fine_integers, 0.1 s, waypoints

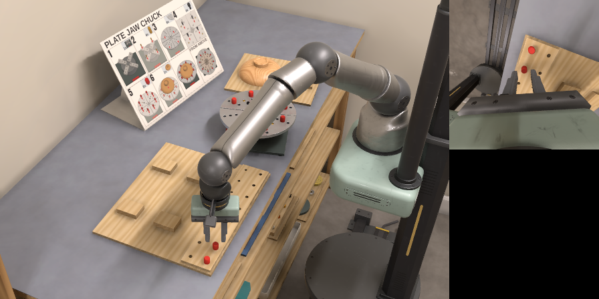R 306 592 64, 0 0 -100, 91 41 0, 27. Base. Camera -141 1509 1205, 32 -69 -65, -91 -42 0
30634,59241,6396,17063,26350,-22,2747,0,0,0

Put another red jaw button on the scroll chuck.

30729,59085,3763,17180,26252,2,2747,1,93,3
